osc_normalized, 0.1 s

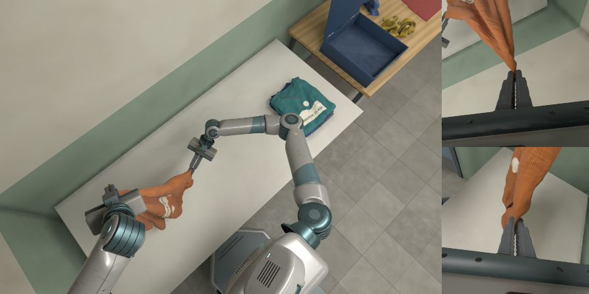R 588 -72 1117, -12 70 -70, 94 32 15, 5. L 547 183 1649, 67 0 -74, 21 96 19, 4. Base. Camera 220 53 2425, 26 -23 -94, -67 -74 -1

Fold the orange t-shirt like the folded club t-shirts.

[0.007, -0.080, 0.075, -0.035, -0.034, -0.031, 0.90, 0.017, 0.024, 0.001, -0.030, 0.000, 0.035, 0.99, 0.000, 0.000, 0.000]
